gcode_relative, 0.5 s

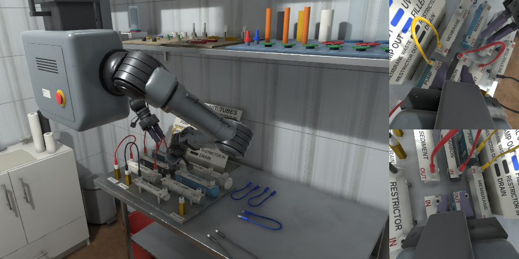R 409 38 971, 34 55 -76, 92 -4 38, 27. L 474 202 1036, 16 -55 -82, -96 -28 0, 36. Base. Camera -455 -900 1615, 69 64 -35, 67 -74 -3

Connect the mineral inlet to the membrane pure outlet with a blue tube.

T1 G91 G1 X69.6 Y-89.2 Z2.7 A-32.9 B-20.9 C24.4 S27.5
T2 G91 G1 X12.9 Y24.9 Z83.3 A-0.1 B0.2 C-2.6 S36.1
